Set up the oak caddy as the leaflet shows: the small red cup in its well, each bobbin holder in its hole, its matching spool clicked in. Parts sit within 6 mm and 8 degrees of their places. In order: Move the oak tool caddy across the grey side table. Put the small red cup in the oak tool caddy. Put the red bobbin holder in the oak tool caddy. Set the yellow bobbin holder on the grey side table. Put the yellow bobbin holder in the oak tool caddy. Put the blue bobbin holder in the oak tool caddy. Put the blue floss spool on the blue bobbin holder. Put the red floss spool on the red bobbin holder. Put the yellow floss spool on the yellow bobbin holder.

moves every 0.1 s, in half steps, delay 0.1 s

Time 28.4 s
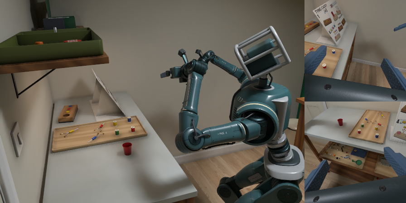C521 R551607639430542442432484571110e653625671 L522584554462535585592509537110e529617456

hold
L500504487
L499510466
L495520438497498499500
L493528413494496496500
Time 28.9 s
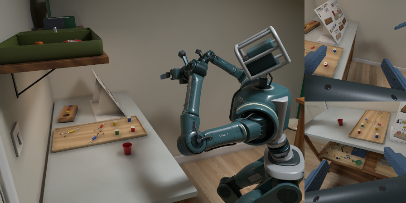C521 R551607639430542442432484571110e653625671 L522585550462536585592509538110e531619453

L494532396489492493500
L494532390487490492500
L494532392484488491500
L492534393483488489500
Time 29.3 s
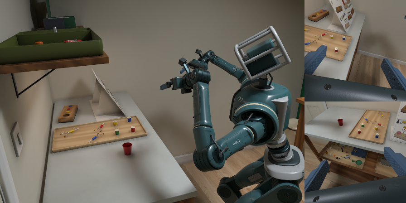C521 R551607639430542442432484571110e653625671 L520592528459543580590507542110e543622435

L492536391483488489500
L494536390483488489500
L495534389483488489500e653440434
L494532390485488488500e640444458
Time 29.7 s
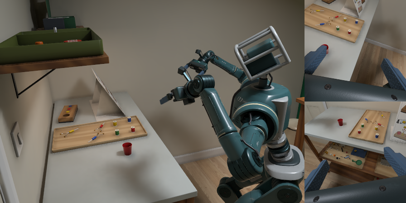C521 R551607639430542442432484571110e653625671 L519599505456556570587505549110e567618418

L494532390485488488500e609462479
L493534388485488488500e585478489
L493536388485488488500e566486496
L493536388485488488500e552490499
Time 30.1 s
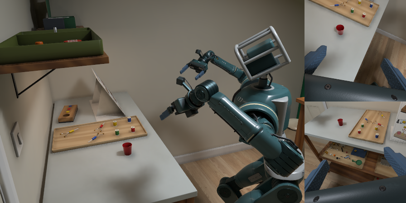C521 R551607639430542442432484571110e653625671 L517606482456566561583504556110e592609412

L492536391485488486500
L492534391485488486500
L494536390485488486500
L493536388487488486500
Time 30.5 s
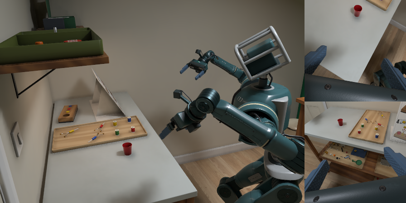C521 R551607639430542442432484571110e653625671 L516613459458576550578502562110e601608411

L492534393488488485500
L492534391489490487500
L493534394490492491500
L495532400494494494500
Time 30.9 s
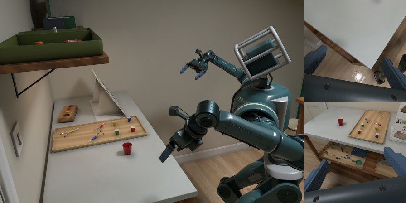C521 R551607639430542442432484571110e653625671 L514620436462583541574500568110e604606412

L494528415
L496520440497500499500
L496510465
hold
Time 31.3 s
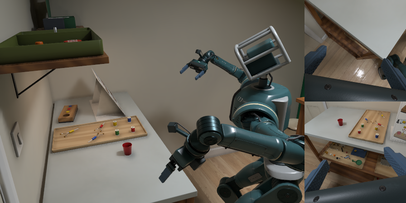C521 R551607639430542442432484571110e653625671 L513625420463585539573500569110e603606412

L499502498
hold
hold
B502499498
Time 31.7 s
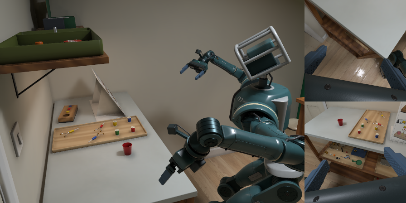C521 R551607639430542442432484571110e653625671 L513626419463585539573500569110e602606412

B509498493
B518496486
B527494479
B535491473
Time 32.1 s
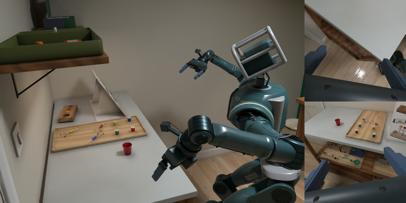C521 R550607644428542444434484573110e652625673 L506626425464585540574500567110e597606414

B543489467
B550487462
B556485456
B562483452
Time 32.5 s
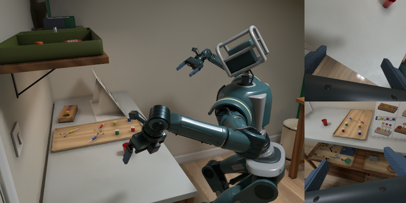C521 R545607663423542452441484579110e651625681 L480626450469585543581500559110e572606428

B565482449
B567481447
B568480446
B570480445
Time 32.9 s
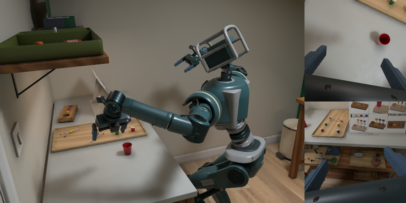C521 R543607693417542464454484587110e650625694 L446626492476585547589500546110e535606456

B569481447
B567481448
B564482449
B560483452
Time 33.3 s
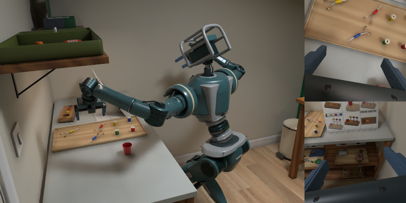C521 R545607724412542477468484593110e651625708 L418626540483585550595500532110e500606491

B555485457
B549487462
B542490467
B533492474
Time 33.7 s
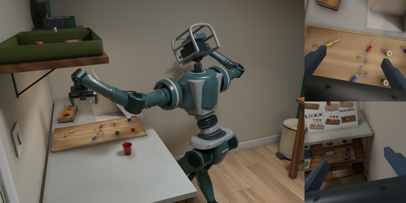C521 R551608748410542488480484597110e654625720 L402626581490585552598500520110e476606524

B526494480
B517496487
hold
hold
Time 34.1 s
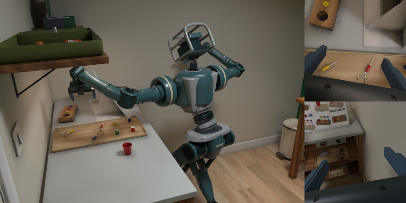C521 R554608758410542493485484598110e655625725 L397626599492585552599500515110e466606541

hold
hold
hold
hold
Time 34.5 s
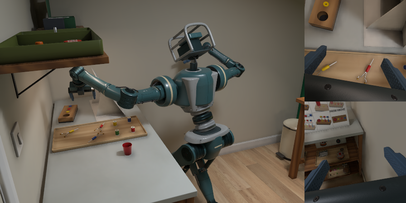C521 R554607757410542493485484598110e655625725 L397626598492585552599500515110e466606541

hold
L485500514
L471502530503500500500
L454514553509498501500
L445524569515498503500
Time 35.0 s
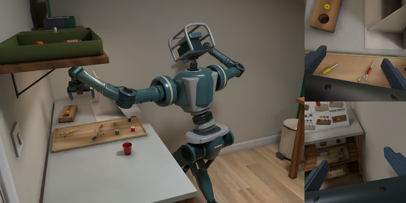C521 R554607757410542493485484598110e655625725 L394626601492584553599500515110e462606543

L443532579518498503500
L441538581519498504500
L441540581519496504500
L444542578519496504500
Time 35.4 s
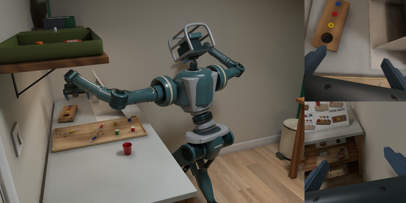C521 R554607757410542493485484598110e655625725 L382632617490577562599500516110e453611550

L439546574519496504500
L436548565519498504500
L431550554515498503500
L435550539509498504500
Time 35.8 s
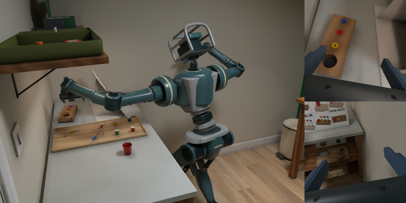C521 R554607757410542493485484598110e655625725 L370641632487568572598499518110e444617560

L447540526505498504500
L462528515
L479512505
hold
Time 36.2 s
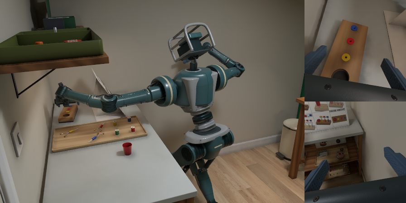C521 R554607757410542493485484598110e655625725 L359650638486564575598500519110e437623572

hold
L500500500
L499504502500500500496
L495518504
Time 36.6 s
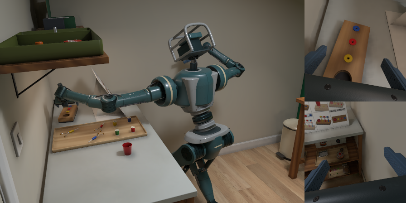C521 R554607757410542493485484598110e655625725 L358650639485564575598500519110e436623572

L488536506500502497500
L484554518500506497500
L483560530
L488552533500504500500
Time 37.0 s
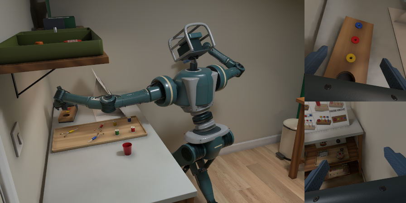C521 R554607757410542493485484598110e655625725 L356657640487564575599499517106e435626577

L491536530
L493526527
L495520524
L498512513
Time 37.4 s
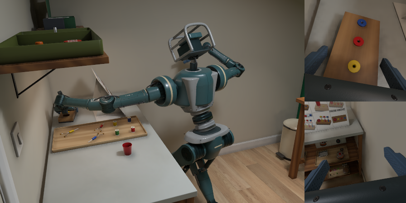C521 R554607757410542493485484598110e655625725 L354666647489564576599499515106e432630586

hold
hold
L500500500500500500460
L500500500500500500460
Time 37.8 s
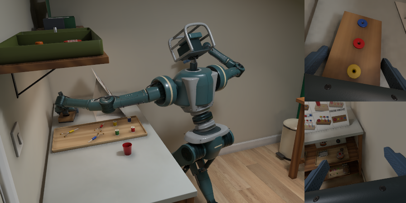C521 R554607757410542493485484598110e655625725 L353667649489564576599499515106e432631587

L500500500500500500460
L500498500500500500460
L500498500500500500490
L500498500500498500490
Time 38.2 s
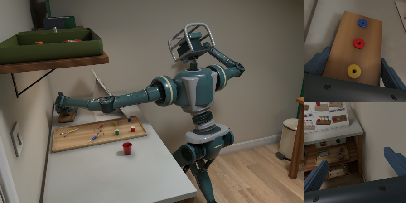C521 R553607757410542493485484598110e655625725 L353667649489564576599499515091e432631588

L500498500500498500490
L500490500
L503480500
L504464501
L504448501
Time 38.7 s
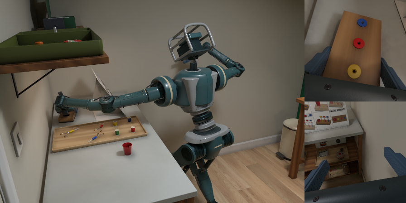C521 R553607757410542493485484598110e655625725 L354667649490565575599499515090e432630587

L507440500
L508440499
L504458498
L503474500
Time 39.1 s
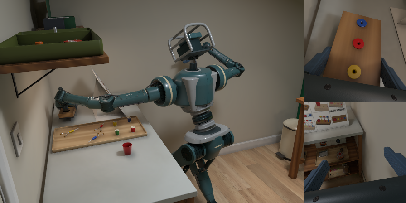C521 R553607757410542493485484598110e655625725 L354658649489565575599499516090e432627585

hold
hold
hold
hold
L504488498
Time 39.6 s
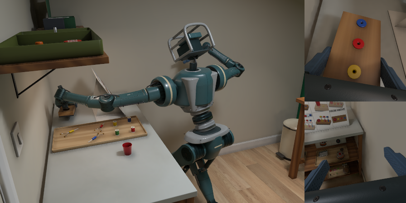C521 R553607757410542493485484598110e655625725 L355657649489565575599499516090e432627585

L505486496
hold
hold
hold
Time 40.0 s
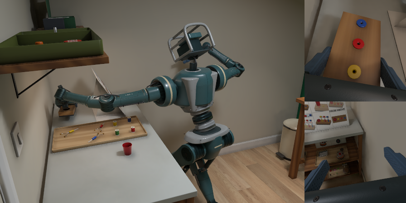C521 R553607757410542493485484598110e655625725 L355657649489565575599499516090e432627584

L514474498
L526456494
L539436487504496501500
L548428478504494501500
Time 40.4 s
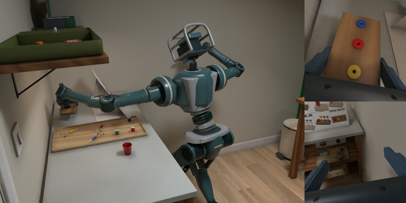C521 R553607757410542493485484598110e655625725 L358652648489565575599499516090e433626581

L552428466502494501500
L552432456502492501500
L552444446502492501500
L554456443502492501500e550470428
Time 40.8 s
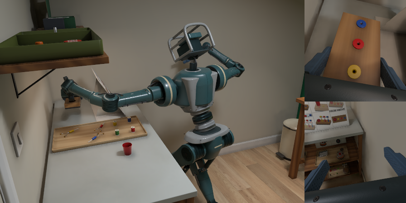C521 R553607757410542493485484598110e655625725 L368640641484565575598499522090e440620565

L553468437500492500500
L551476436503494500500
L539484442
L524490456
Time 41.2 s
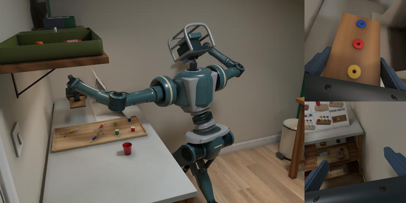C521 R553607757410542493485484598110e655625725 L379636629481565574596498526090e452613551

L509492474
hold
hold
hold
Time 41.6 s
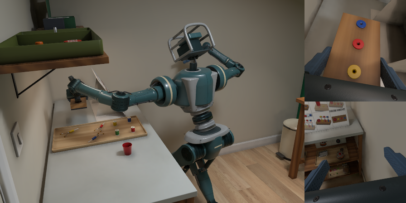C521 R553607757410542493485484598110e655625725 L381636625481565574596498526090e456612547

B499500501
B498500506
B496501516
B493501529
B490501541
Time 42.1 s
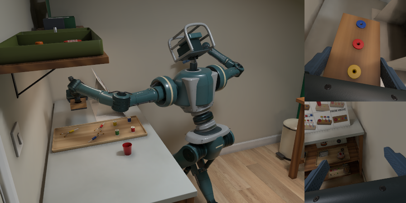C521 R551608756410542491483484597110e654625726 L381636621480565573596498528090e458612544

L504488495 B488502551
B486502560
B484502567
B482502574
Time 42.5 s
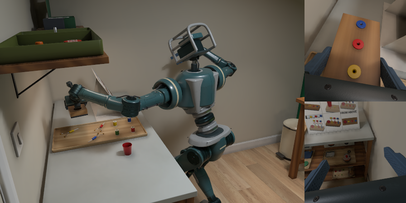C521 R535607749412542478469484594110e641625734 L386636591469565570591498542090e473612526

B481502579
B481502580
B480502581
B481502579
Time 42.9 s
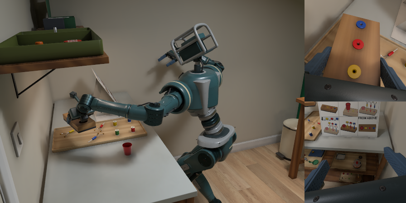C521 R512607733419542459449484585110e619625742 L402636545454565561579498561090e501612502

B482502575
B483502570
B485501564
B487501554
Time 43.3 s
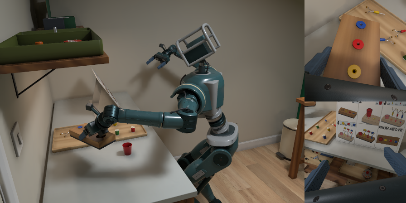C521 R493607713430542442431484571110e595625745 L428636505442565550564498577090e534612485

B489501544
B492502533
B495501521
B498500509
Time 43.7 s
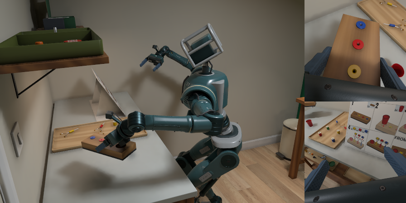C521 R485607698439542433423484561110e581625744 L448636484436565541553498585090e556612478

hold
hold
hold
hold
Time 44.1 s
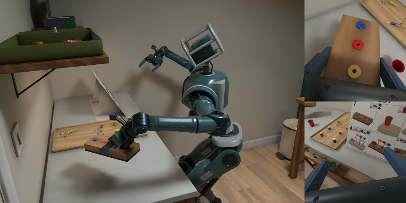C521 R484607697440542432422484560110e580625744 L450636482435565540552498586090e558612478

hold
hold
L493506507
L483522515
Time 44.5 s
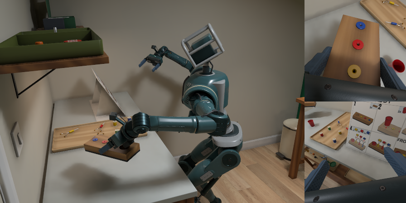C521 R484607697440542432422484560110e580625744 L450636482435565540552498586090e558612478

L472542524498500502500
L468552524
L477560518498498502500
L490562510
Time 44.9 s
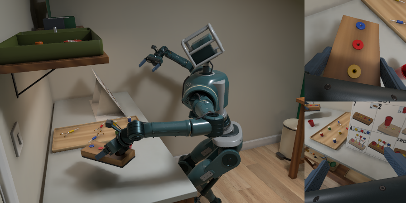C521 R484607697440542432422484560110e580625744 L443648487434564540551499586090e555613478

L501550504
L502534502
L502512500
hold
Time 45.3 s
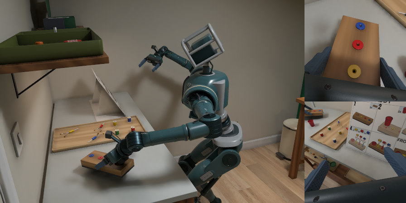C521 R484607697440542432422484560110e580625744 L442659487434564539550500586090e553614478

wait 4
L502488502
hold
hold
hold
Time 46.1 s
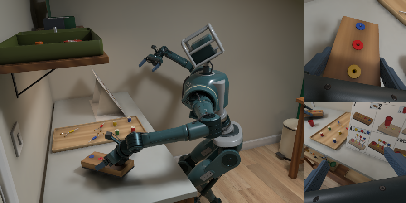C521 R484607697440542432422484560110e580625744 L442659487434565539550500586090e553614478

L502504502
L502516500
L502520500
L502510500
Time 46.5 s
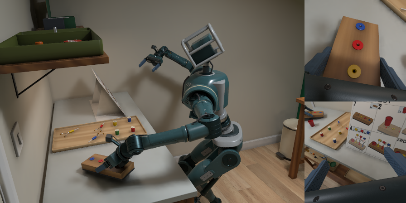C521 R484607697440542432422484560110e580625744 L442663487434564539551500586090e552614478

L504506501
L504506501
L502506502
hold
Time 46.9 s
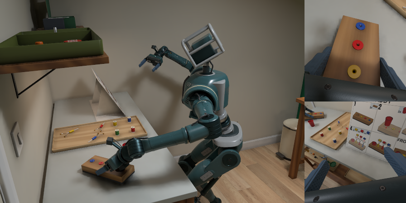C521 R484607697440542432422484560110e580625744 L442665487433563539550500586090e552615477

hold
hold
L500500502498500498514
hold
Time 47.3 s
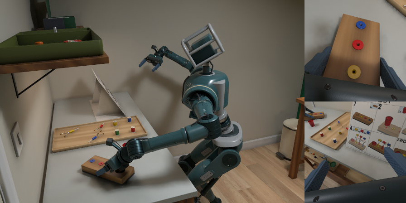C521 R484607697440542432422484560110e580625744 L442666487434564539550500586090e552615478

hold
hold
L504504499
L511494496
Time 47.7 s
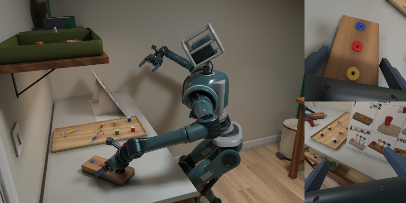C521 R484607697440542432422484560110e580625744 L442666487434564539550500586104e551615478

L522480488
L533460482
L540440476
L537422479
